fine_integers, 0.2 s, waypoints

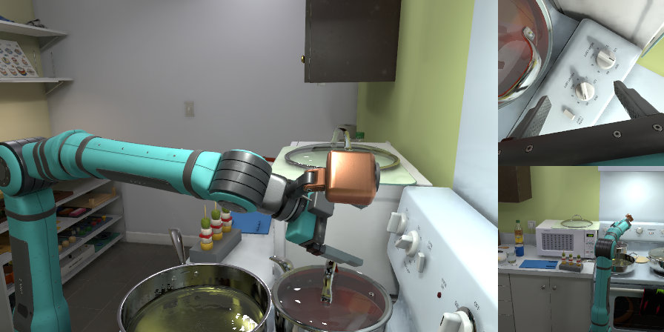R 798 -200 236, 88 17 -45, 22 68 69, 98. Base. Camera 642 -783 491, -5 97 -23, 100 5 -2
79822,-19991,23621,7196,19793,6699,9751,0,0,0

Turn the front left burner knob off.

79838,-19946,23627,7193,19794,6701,9751,11,19,0
